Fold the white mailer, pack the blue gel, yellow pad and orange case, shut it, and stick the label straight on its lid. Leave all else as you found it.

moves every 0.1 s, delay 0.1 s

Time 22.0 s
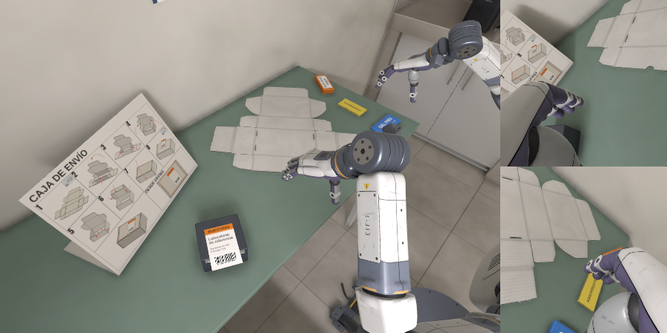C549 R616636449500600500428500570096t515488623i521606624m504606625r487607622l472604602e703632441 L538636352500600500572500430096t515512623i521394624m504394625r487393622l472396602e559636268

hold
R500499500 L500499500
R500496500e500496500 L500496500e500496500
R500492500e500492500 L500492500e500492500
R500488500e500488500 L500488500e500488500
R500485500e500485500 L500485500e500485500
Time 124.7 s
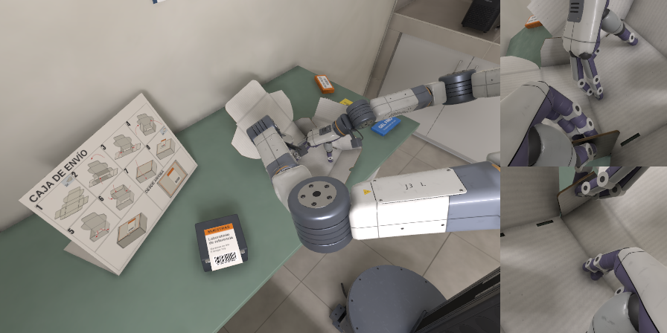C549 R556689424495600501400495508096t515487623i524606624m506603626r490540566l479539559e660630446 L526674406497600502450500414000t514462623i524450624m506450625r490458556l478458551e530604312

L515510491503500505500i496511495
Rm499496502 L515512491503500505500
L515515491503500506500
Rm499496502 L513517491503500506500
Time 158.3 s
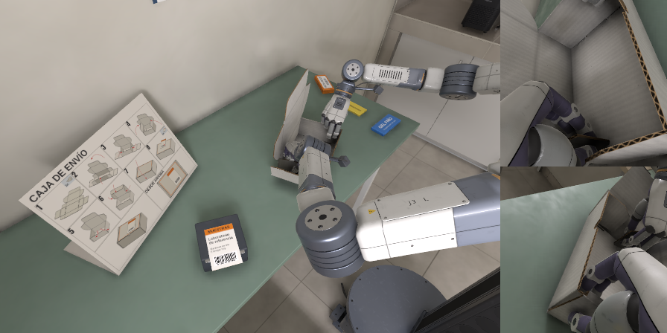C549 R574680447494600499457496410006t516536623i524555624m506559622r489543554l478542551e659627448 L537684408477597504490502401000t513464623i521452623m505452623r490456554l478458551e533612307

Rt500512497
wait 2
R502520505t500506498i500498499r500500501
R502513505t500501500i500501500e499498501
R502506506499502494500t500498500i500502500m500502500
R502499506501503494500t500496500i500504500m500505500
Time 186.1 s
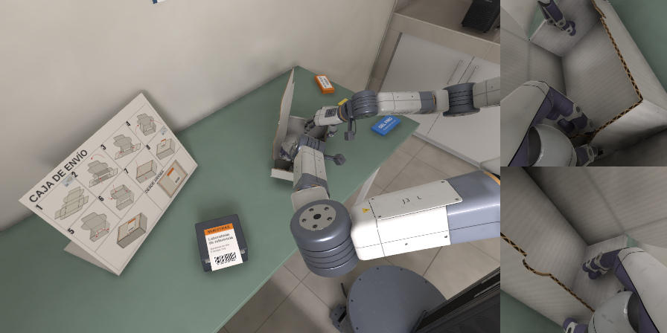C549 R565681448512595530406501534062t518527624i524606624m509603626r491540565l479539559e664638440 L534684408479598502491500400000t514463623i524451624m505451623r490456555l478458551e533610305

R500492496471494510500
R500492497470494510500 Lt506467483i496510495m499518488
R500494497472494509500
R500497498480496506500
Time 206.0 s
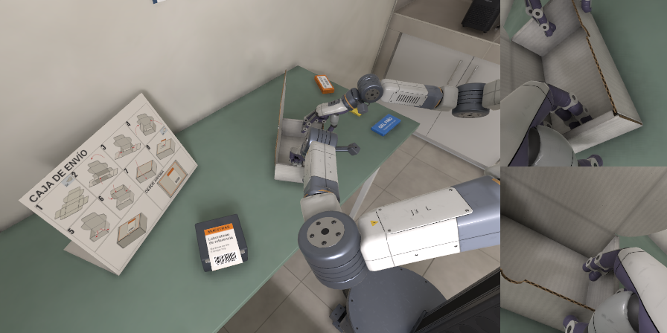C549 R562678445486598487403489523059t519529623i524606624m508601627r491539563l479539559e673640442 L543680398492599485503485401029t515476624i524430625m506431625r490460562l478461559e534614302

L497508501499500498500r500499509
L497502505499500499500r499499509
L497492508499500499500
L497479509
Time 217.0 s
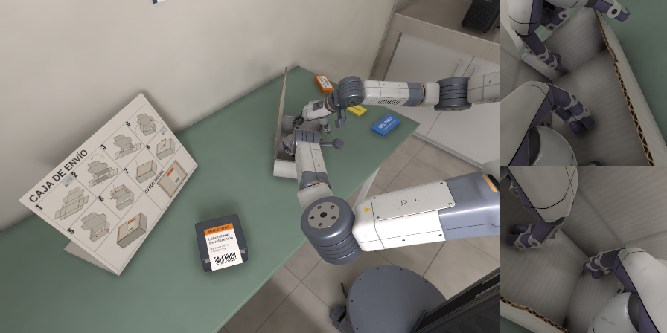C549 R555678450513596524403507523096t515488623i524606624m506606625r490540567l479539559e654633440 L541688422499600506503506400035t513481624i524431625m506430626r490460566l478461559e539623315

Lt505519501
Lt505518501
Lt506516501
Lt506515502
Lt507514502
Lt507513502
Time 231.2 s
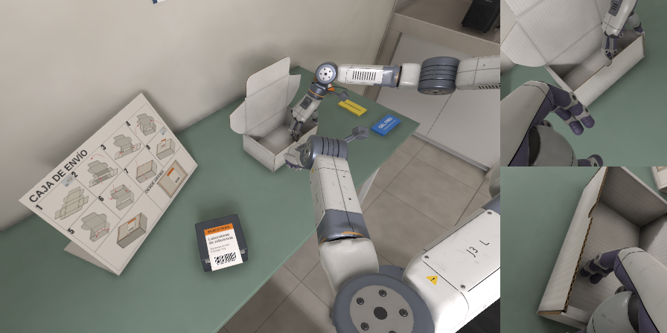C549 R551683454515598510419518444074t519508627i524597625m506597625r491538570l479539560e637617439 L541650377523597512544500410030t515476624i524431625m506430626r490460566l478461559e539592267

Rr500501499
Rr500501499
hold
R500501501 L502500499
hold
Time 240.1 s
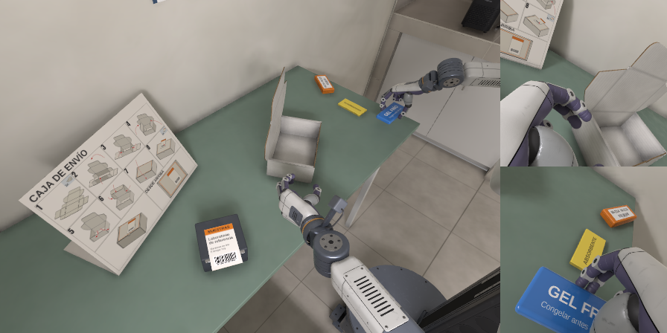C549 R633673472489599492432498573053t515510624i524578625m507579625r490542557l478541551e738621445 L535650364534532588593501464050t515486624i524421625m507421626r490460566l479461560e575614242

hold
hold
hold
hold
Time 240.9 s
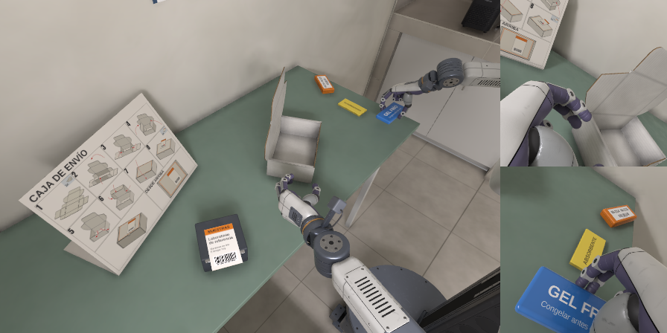C549 R633674473489599492432498573053t515510624i524578625m507579625r490542556l478541551e738621445 L535650364534531589594500465050t515486624i524421625m507421626r490460566l479461560e576615242

L500500500
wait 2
R499485500
R498462499
R486451495500498500500
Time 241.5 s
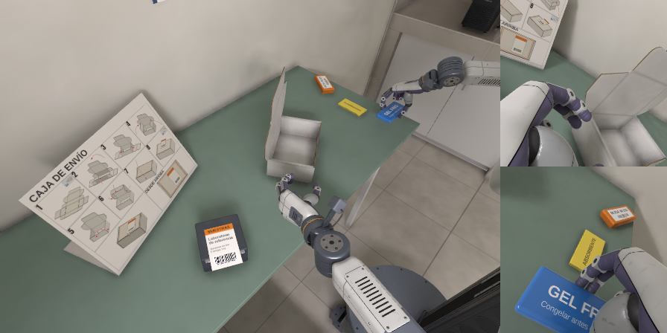C549 R633673472489599491432499573053t515510624i524578625m507579625r490542556l478541551e738621445 L535650365534531589594500465050t515486624i524421625m507421626r490460566l479461560e576615242

R471462487500494500500
R452479480500491500500
R440492475500489500500e442531511
R433498472500488500500
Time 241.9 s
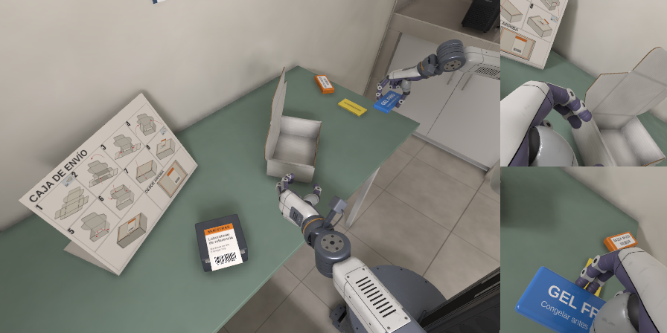C549 R621657467489599491426498567053t515510624i524578625m507579625r490542556l478541551e729622450 L535650364534531589594500465050t515486624i524421625m507421626r490460566l479461560e576615242

R432500471500488500500
R433500471500488500500
R432501471500488500500
R433501472500488500500
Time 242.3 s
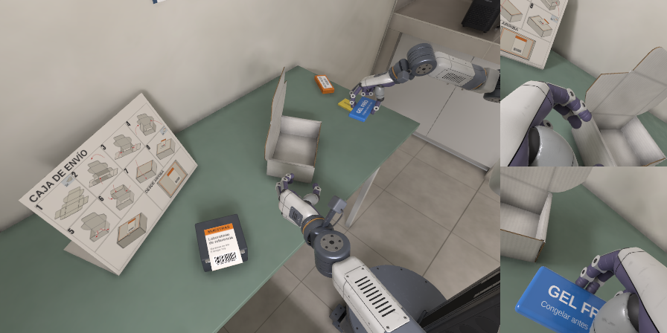C549 R598657457491599489417499556053t515510624i524578625m507579625r490542556l478541551e703633452 L535650365534531589594500465050t515486624i524421625m507421626r490460566l479461560e576615242

R433501472500488501500
R433500472500488501500
R433500472500488501500
R434501472500489501500
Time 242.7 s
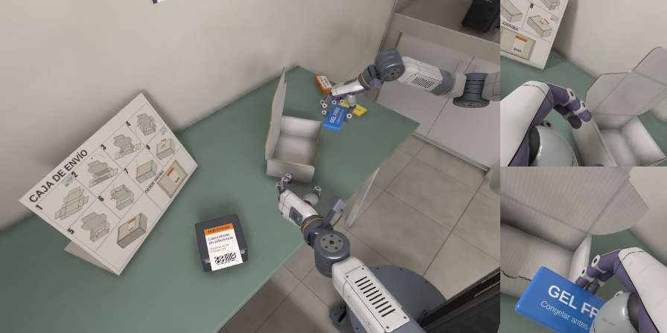C549 R569658444494599488408499540053t515510624i524578625m507579625r490542556l478541551e677635449 L535650365534531589594500465050t515486624i524421625m507421626r490460566l479461560e576615242

R437503473500489500500
R447510477500491500500
R460521484500493501500
R477535491500496501500e485502486
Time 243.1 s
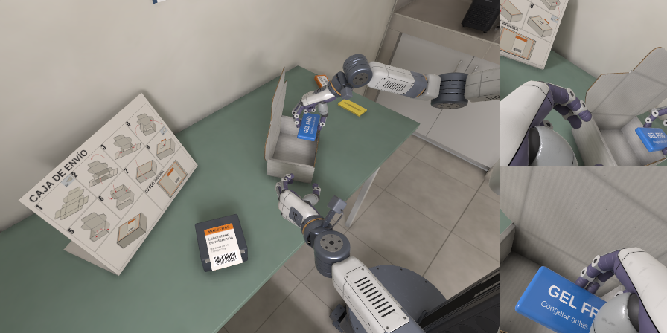C549 R546660434496599487404500526053t515510624i524578625m507579625r490542556l478541551e654631442 L534650364534531589594500465050t515486624i524421625m507421626r490460566l479461560e576615242

R490547496e496508488
R499550500
R501547501
R501537501t500515499i500492499m499492498r500501499
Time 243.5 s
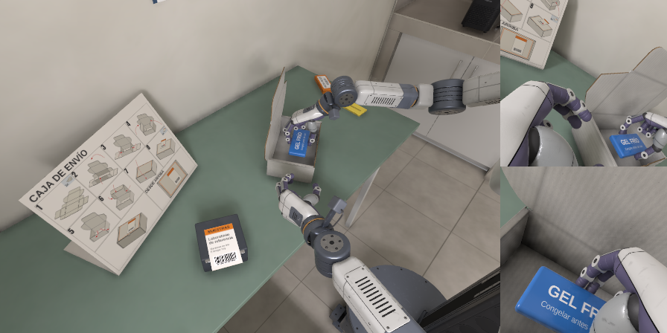C549 R542675432496599487403499524053t515510624i524578625m507579625r490542556l478541551e650633436 L535650365534531589594500465050t515486624i524421625m507421626r490460566l479461560e576615242

R501530500
R501519500
hold
hold
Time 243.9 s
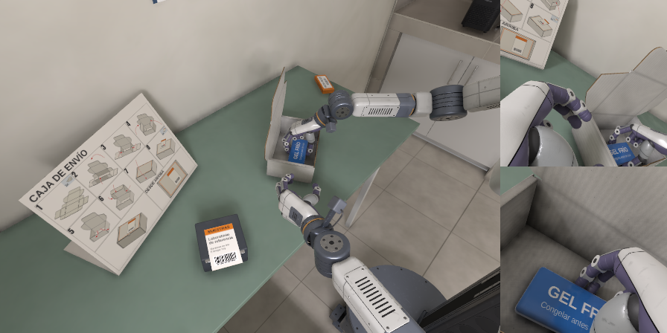C549 R542687432496599487403499524053t515510624i524578625m506578625r490543556l478541551e650636433 L535650364534531589594500465050t515486624i524421625m507421626r490460566l479461560e576615242

R500500500
hold
Rt501511499i500495499m500495499
Rt500503500i500499500m500499500
Rt500499500i500501500m500501500
Rt500497500i500504500m500504500
Rt500495500i500507500m500507500r500500501
Rt500484500i500518500m500519500r500499502l501498503
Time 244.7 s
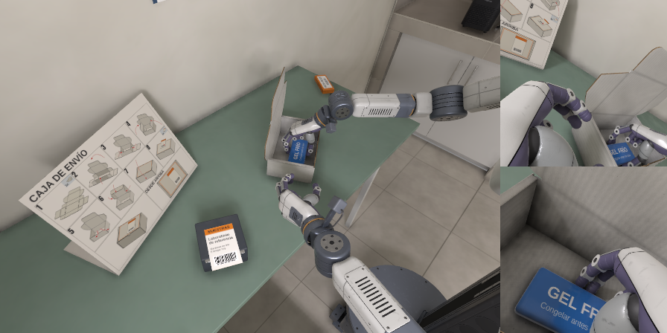C549 R542688432495599487403498524057t514508624i524580625m506580625r490543556l478541551e650636433 L535650364534531589594500465050t515486624i524421625m507421626r490460566l479461560e576615242

Rt500489500m500515500r500498506l500498505
Ri499509500m500511500r500499504l500499504
R500495500t501501500m500503500r500497504l500500502
R500472500m500501500r500498504l501500502
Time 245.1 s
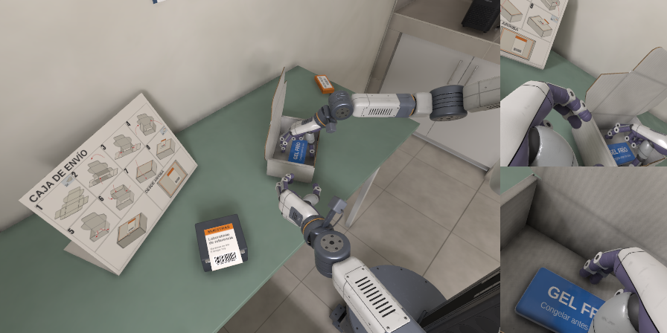C549 R542688432495599487403499524087t514495625i524597625m506597625r490541561l478539555e650636433 L535650364534531589594500465050t515486624i524421625m507421626r490460566l479461560e576615242

R500448501m500499500
R500434501l500500502
R503437502500499500500r500501501l500500502
R510445510500495500500r500501501
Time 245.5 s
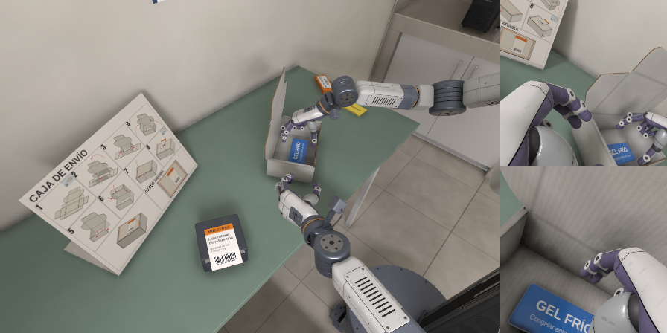C549 R542672432495599487403498524086t515496625i523597626m506598625r490539564l479539557e650633437 L535650364534531589594500465050t515486624i524421625m507421626r490460566l479461560e576615242

R520460521501491500500r500501501
R533479536502486500500l500500501
R543493545502481500500
R549500551503479500500
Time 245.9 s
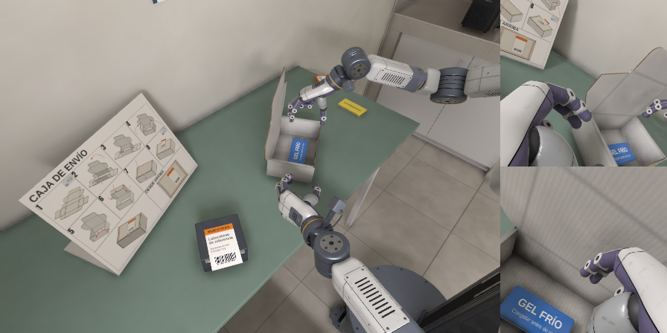C549 R548655439496599488401497514086t515496625i523597626m506598625r490540566l478539559e655628445 L534650364534531589594500465050t515486624i524421625m507421626r490460566l479461560e576615242

R550502552503478500500
R550503551503478500500
R550503552503477500500
R550502552503477501500
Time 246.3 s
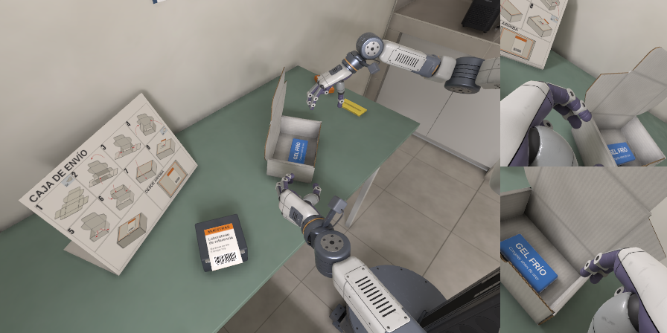C549 R567655459499600491401497485086t515496625i523597626m506598625r490540566l478539559e670625455 L535650364534531589594500465050t515486624i524421625m507421626r490460566l479461560e576615242

R550502551503478501500
R550502552503478501500
R549502551503478500500
R548505550503478500500
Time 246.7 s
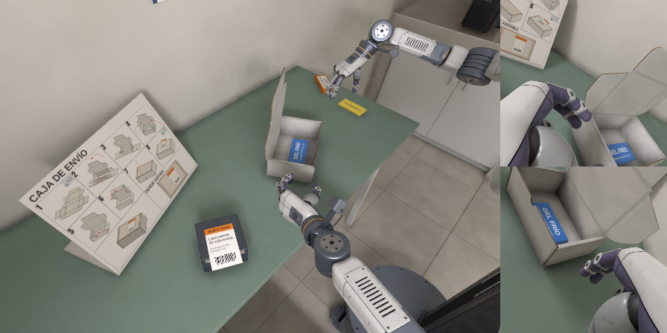C549 R587656480499600495410497457086t515496625i523597626m506598625r490540566l478539559e679620461 L535650365534531589594500465050t515486624i524421625m507421626r490460566l479461560e576615242

R545510546503480500500
R536520536503484500500
R524531524502489500500
R512545512
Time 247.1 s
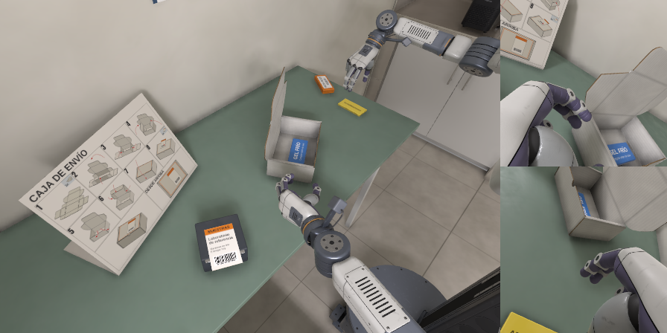C549 R602659496499600498423498436086t515496625i523597626m506598625r490540566l478539559e680614464 L535650364534531589594500465050t515486624i524421625m507421626r490460566l479461560e576615242

R503548504
R500534500501499499500
R500514500
hold
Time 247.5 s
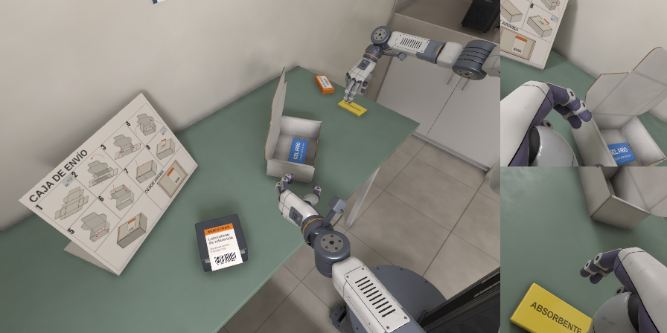C549 R606676501499600499428499431086t515496625i523597626m506598625r490540566l478539559e674616461 L534650365534531589594500465050t515486624i524421625m507421626r490460566l479461560e576615242

hold
R500500500
hold
R499504500t500504500i500496500m500495500
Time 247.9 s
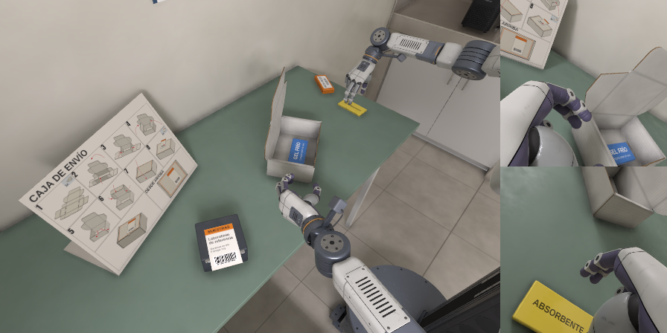C549 R606676501499600499428499431086t515496625i523597626m506598625r490540566l478539559e674616461 L535650364534531589594500465050t515486624i524421625m507421626r490460566l479461560e576615242

R499517498
R499530497500501500500i500496500m500495500
R500533497t500503500i500496500m500495500
R500525499t500503500i500496500m500495500
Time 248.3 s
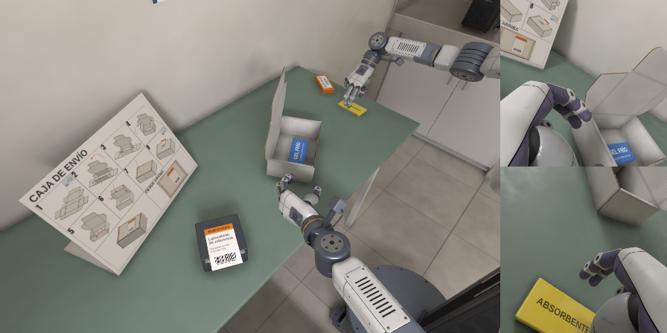C549 R606682500500600499428499431078t515500625i523593626m506593625r490540566l478539559e671617460 L535650364534531589594500465050t515486624i524421625m507421626r490460566l479461560e576615242

R500514500t500503500i500496500m500495500
Rt500503500i500496500m500495500
Rt499503500i500496500m500495500
Rt499503500i500496500m500495500
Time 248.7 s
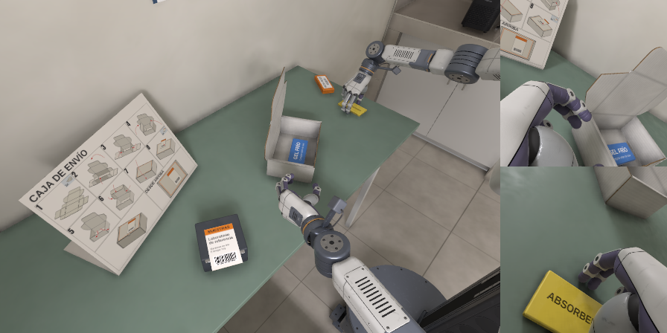C549 R606689500499600499427499431069t516503625i523588626m506587625r490540566l478539559e667618459 L535650364534531589594500465050t515486624i524421625m507421626r490460566l479461560e576615242

Rt500503500i500496500m500495500
Rt500503500i500496500m500495500
Rt500503500i500496500m500495500
Rt500504500i500495500m500495500
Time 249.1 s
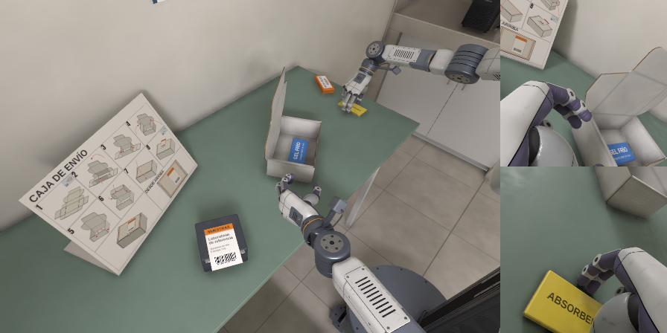C549 R606689500499600500427499431061t515505625i523583626m506581625r490540566l478539559e668618459 L535650364534531589594500465050t515486624i524421625m507421626r490460566l479461560e576615242

Rm500495500
Rt500504500i500495500m500495500
Rt500499500i500495500m500501500
R500499500t500499500i500495500m500501500
